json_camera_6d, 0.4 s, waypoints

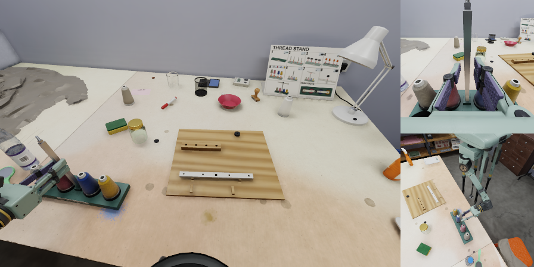R -433 100 531, 17 -53 83, 98 12 -13, 29. Base. Camera 1347, 0 -74 -67
{"arm": {"position": [-0.433, 0.100, 0.531], "rotation": [0.030, -0.841, -0.540, 0.984, 0.119, -0.131], "gripper": 0.029}, "base": [0.000, 0.000, 0.000]}

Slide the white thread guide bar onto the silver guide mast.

{"arm": {"position": [-0.435, 0.103, 0.521], "rotation": [0.029, -0.843, -0.538, 0.985, 0.116, -0.130], "gripper": 0.031}, "base": [0.000, 0.000, 0.000]}
